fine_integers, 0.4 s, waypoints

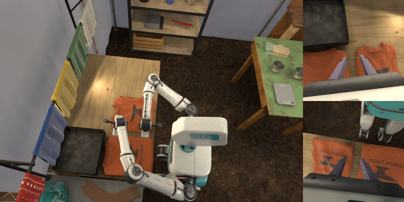R 317 -134 930, 0 -19 -98, -5 98 -19, 56. L 535 -120 932, 27 -17 -95, 5 -98 19, 54. Base. Camera 296 331 2304, 1 -46 -89, -99 -12 6
31713,-13416,93032,785,-31262,2967,5587,53477,-11956,93213,29312,1086,3910,5426,0,0,0

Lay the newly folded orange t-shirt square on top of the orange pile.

31238,-16051,88215,784,-31295,3001,5587,53682,-15135,88433,29327,1108,3737,5431,11,-3,-5
